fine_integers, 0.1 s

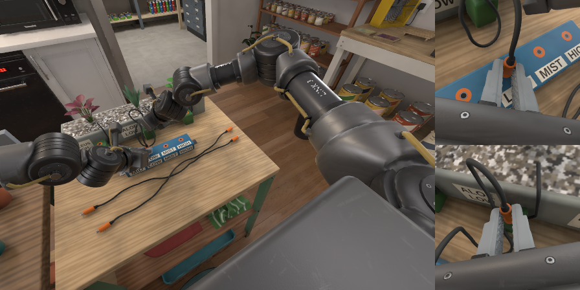R 696 -78 78, 67 35 -65, 47 -88 1, 12. L 583 -38 55, 58 -51 -64, -67 -75 -1, 12. Base. Camera 115 -40 530, 57 -34 -74, -52 -86 0
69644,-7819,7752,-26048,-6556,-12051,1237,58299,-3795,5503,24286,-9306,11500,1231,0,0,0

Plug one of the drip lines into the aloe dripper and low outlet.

69616,-7904,6445,-26114,-6591,-11880,0,58323,-3799,4101,24368,-9371,11312,0,-3,0,-3
